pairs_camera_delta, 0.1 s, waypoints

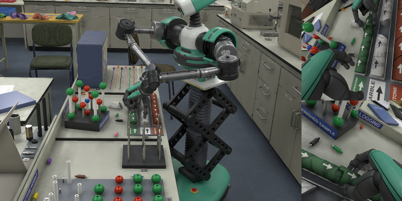R -94 28 1969, -4 99 16, -100 -3 -5, 30, tips 15 25 124, 24 70 125, 6 70 125, -10 43 56, -22 42 51. L -54 58 1742, -3 93 36, 67 28 -68, 61, tips 15 -9 124, 24 -85 125, 6 -85 125, -10 -40 66, -21 -39 59. Base. Camera 1562, 3 -93 -36

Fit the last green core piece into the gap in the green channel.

R: position x=+1 y=+1 z=+1 rotation rx=+0.5 ry=+0.1 rz=-0.2 grip=-14 thumb thumb_x=+2 thumb_y=+26 thumb_z=-9 index index_x=-1 index_y=-14 index_z=-4 middle middle_x=+0 middle_y=-13 middle_z=-5 ring ring_x=+0 ring_y=+0 ring_z=+0 little little_x=+0 little_y=+0 little_z=+1 | L: position x=+0 y=-1 z=-1 rotation rx=+0.0 ry=+0.6 rz=+0.4 grip=+1 thumb thumb_x=+0 thumb_y=+0 thumb_z=+0 index index_x=+0 index_y=+0 index_z=+0 middle middle_x=+0 middle_y=+0 middle_z=+0 ring ring_x=+0 ring_y=+0 ring_z=+0 little little_x=+1 little_y=+0 little_z=+0 | base forward=+0 left=-1 turn_left=-0.1
